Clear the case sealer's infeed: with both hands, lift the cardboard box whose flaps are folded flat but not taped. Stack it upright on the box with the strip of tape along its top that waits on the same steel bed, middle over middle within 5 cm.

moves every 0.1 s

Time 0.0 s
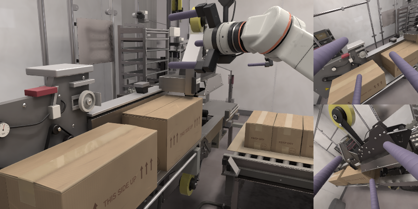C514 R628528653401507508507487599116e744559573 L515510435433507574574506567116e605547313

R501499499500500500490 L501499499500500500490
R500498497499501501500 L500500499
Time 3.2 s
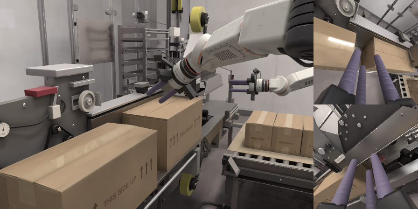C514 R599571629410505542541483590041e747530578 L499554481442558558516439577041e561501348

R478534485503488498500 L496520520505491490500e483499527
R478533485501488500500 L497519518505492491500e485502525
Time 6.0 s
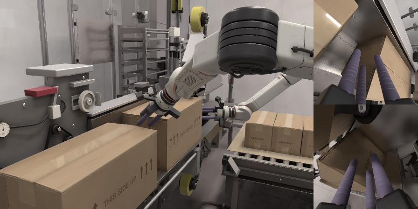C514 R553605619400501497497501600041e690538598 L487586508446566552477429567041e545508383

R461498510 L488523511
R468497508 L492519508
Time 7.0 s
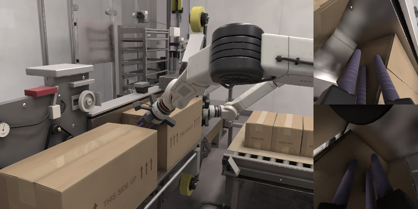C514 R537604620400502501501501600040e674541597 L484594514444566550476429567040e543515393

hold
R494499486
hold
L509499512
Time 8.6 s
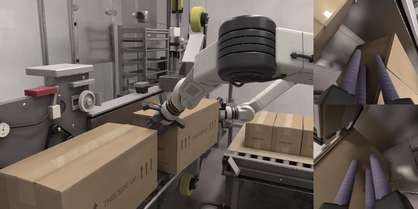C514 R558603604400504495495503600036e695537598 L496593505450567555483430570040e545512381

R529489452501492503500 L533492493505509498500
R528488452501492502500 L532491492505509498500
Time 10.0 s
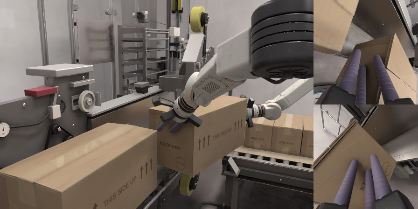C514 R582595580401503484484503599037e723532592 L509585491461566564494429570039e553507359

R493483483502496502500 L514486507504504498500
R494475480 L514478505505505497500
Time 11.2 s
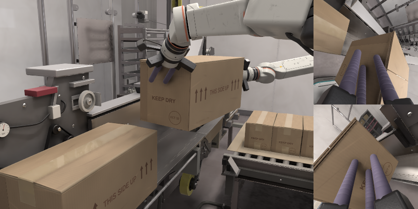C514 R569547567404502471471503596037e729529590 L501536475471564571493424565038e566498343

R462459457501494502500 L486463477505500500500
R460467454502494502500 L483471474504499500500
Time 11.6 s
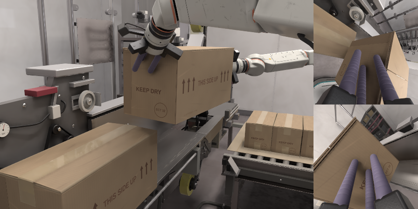C514 R553538554406502465465503594037e712527596 L489528459467563570490424564038e569501337

R465487456501495501500 L486489478502499501500
R466490457501495501500 L488491480502499501500
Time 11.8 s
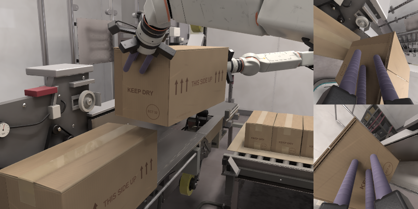C514 R544538546407503462462503593037e699531598 L482528450464564568489424564038e571503335

R467492458500495502500 L489493482502499501500
R464493455501495502500 L486494479501498501500e498508499
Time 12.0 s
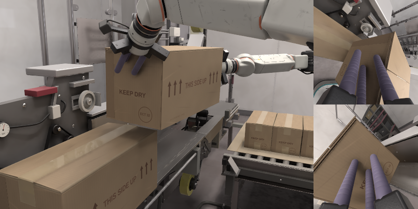C514 R539538542408502461461503592037e694534598 L478528445462564567488425565038e572504334

R460494451501495501500 L482495475501498500500e498506500
R458494449501494502500 L480496473502498500500
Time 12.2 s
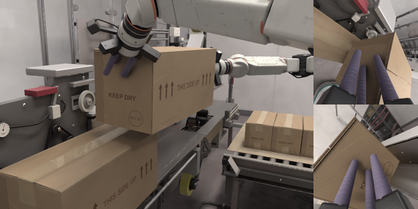C514 R531539534409502458458503591037e683539598 L471529436459565564486426565038e572506333

R458495448500494502500 L480496473501498501500
R459494448500495501500 L480495473501498501500
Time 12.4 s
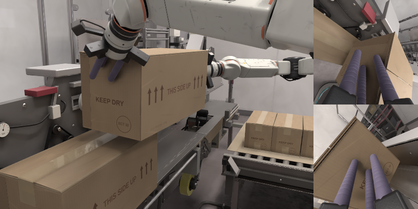C514 R521540526410502455456503590037e672542596 L464530427456565562484426566038e572507332

R460494448501495501500 L481495474501498501500
R461494448501494502500 L481495475501498501500
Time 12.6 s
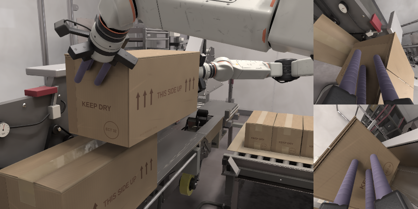C514 R512541519412502453453502588037e661544593 L457531418453565559482427566038e572508332

R461494449500494502500 L481495476501498501500
R460495449500495501500 L480495477501498501500
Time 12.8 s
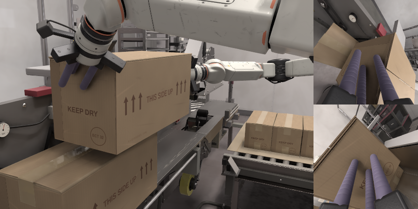C514 R504542511413502450450503587037e650544589 L450532409451566557480428566038e572508333

R461495448500495501500 L479496477501498501500
R463496448500495502500 L480496478501498501500
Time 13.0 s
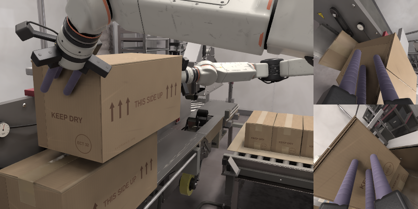C514 R495544503414502448448503586037e640543584 L443534400448566554478429567038e571507334

R465495449500495502500 L482496480501499501500
R470495454501495502500 L486496486501499501500
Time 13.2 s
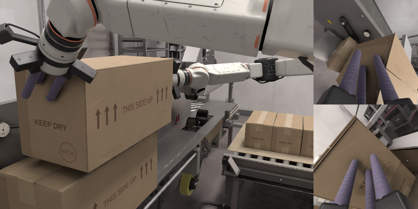C514 R487545496416502446446503584037e631542578 L437535392446567551477429567038e569507336

R476494460501496502500 L490495492501499501500
R484494466500497501500 L496495500
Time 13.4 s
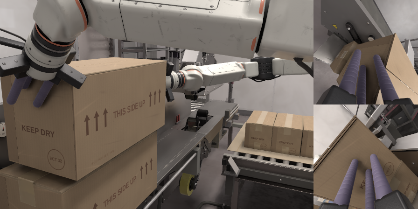C514 R482547491417502445445502583037e625539573 L434537387444567549475430567038e568507337

R490495472500497501500 L500496507502502500500
R495497478 L504498512
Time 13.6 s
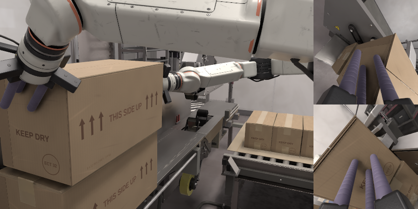C514 R480548490417502444444503583037e622538570 L432538385444567548475430567038e567507338

R500499482 L506500515e493505507
R502499485 L507500514
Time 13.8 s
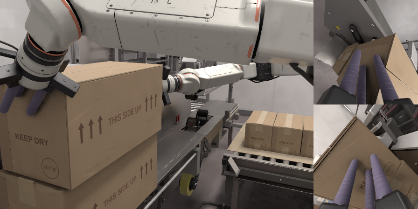C514 R480550490417502444444503583037e622539569 L432540385444567549475430567038e566508338

R503500487 L506499512
R504501488 L506500512
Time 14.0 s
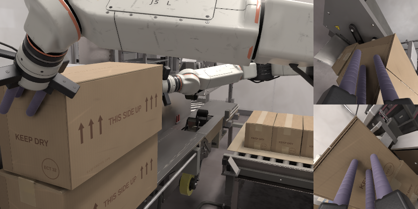C514 R480550490417501444444502583038e622540569 L432540385444567549475430566038e566508339

hold
L506498511
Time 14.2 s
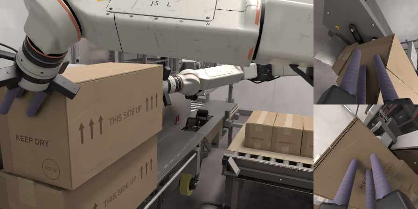C514 R480550490417501444444502583038e622540569 L432540385444566549475429566038e566509339

hold
hold
R504499492 L503498507
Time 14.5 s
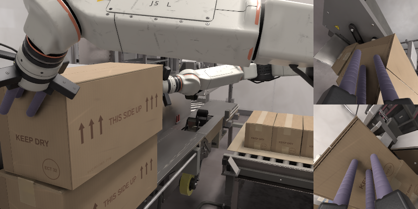C514 R480550490417501444444502583039e622540569 L432540385444566550475429566038e565509339

R508498498 L501498500
R514497506 L499497489
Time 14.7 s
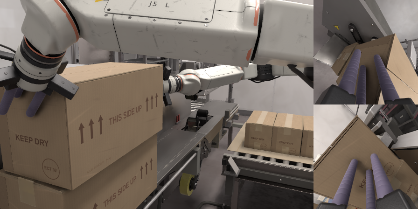C514 R481550490418501443443502582041e622539570 L432540384445566551476429566041e565509340

R520496516 L499495478
R527494517 L506492472
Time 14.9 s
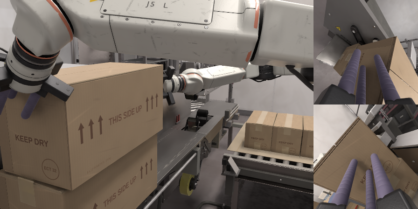C514 R485550493418501443443502582041e626539574 L431540379445566551476429566041e564509340

R534491509500500500540 L516489471500500501540
R540488501500500500540 L525487470500500501540
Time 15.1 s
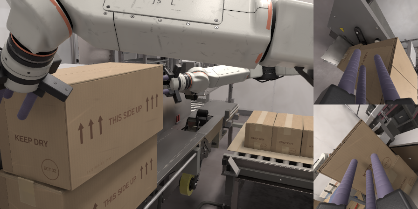C514 R492548495418502443443502582041e632541578 L433538373445566551477429566041e567510337

R543486495500499501540 L531486471500500500540
R539487493500499501540 L530487474500500500540
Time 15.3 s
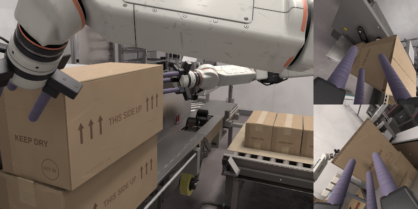C514 R501545494418501443443502582062e638546582 L440535366444565551477428566077e573512331

R532489493500500500540 L526489480500500499539
R524492494500500500535 L520492487
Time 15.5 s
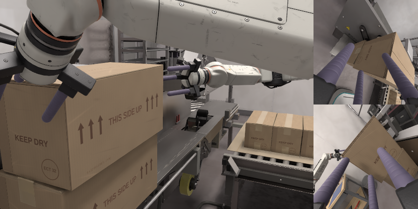C514 R509543493418502443443501582086e643550584 L445533361444565551477428566081e577514327

R517494496 L515494492
R510496498 L509496496
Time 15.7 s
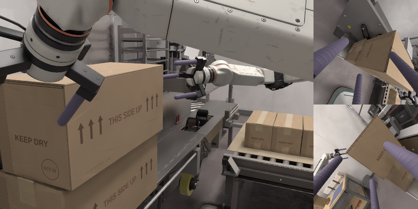C514 R512542492418502443443501582116e645552584 L448532359445566551476428566116e579516325

hold
hold
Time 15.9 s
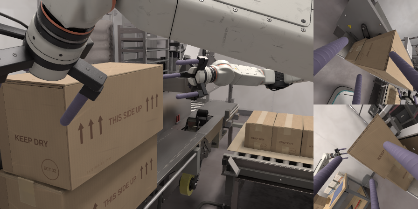C514 R513541491418501443443501582116e646552584 L449532358445566551476429566116e579516324

hold
hold
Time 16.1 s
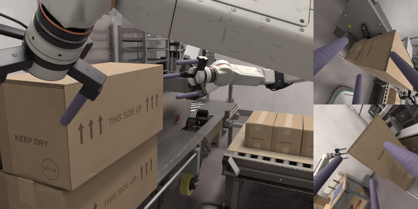C514 R513541491418501443443501582116e645552584 L449532358445566551476429566116e579516324

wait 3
R503499501 L503497501
R504499502 L504497502
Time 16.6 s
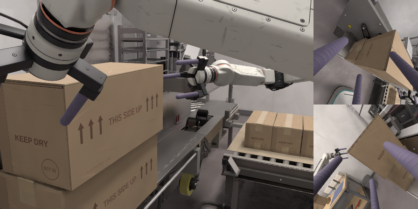C514 R513541491418501443443501582116e646552584 L449532358445566551476429566116e580516324

L504497502
hold
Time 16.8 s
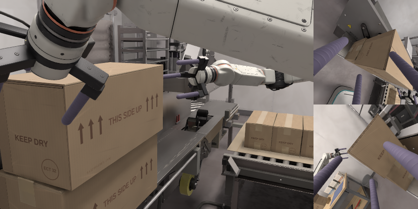C514 R514541492418501443443501582116e646552585 L450531359445566551476429566116e580516324

hold
hold
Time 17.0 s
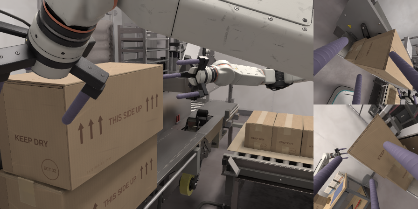C514 R514541492418501443443501582116e646552585 L450531359445566551476429566116e580516324

hold
hold
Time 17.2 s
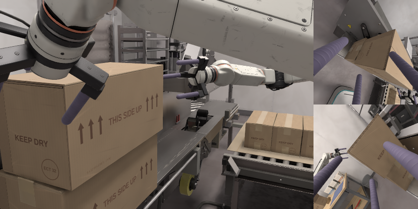C514 R514541492418501443443501582116e646552585 L450531359445566551476429566116e580516324

L502498501
hold
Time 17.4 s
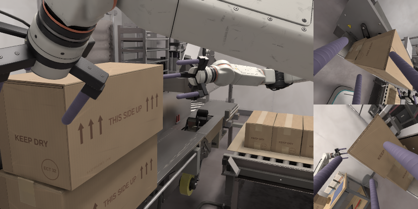C514 R514541492418501443443501582116e646552585 L450531359445566551476429566116e580516324

hold
hold
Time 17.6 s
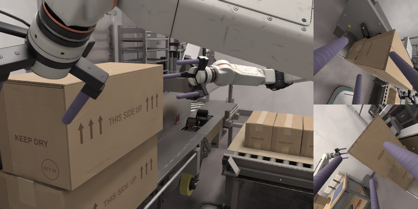C514 R514541492418501443443501582116e646552585 L450531359445566551476429566116e580516324

hold
hold
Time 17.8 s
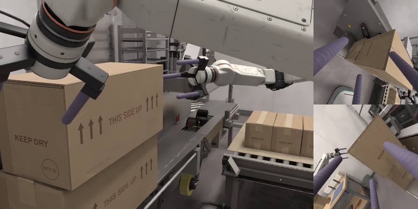C514 R514541492418501443443501582116e646552585 L450531359445566551476429566116e580516324

hold
hold
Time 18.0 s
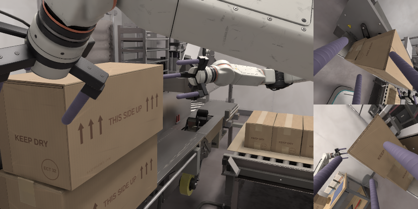C514 R514541492418501443443501582116e646552585 L450531359445566551476429566116e580516324

hold
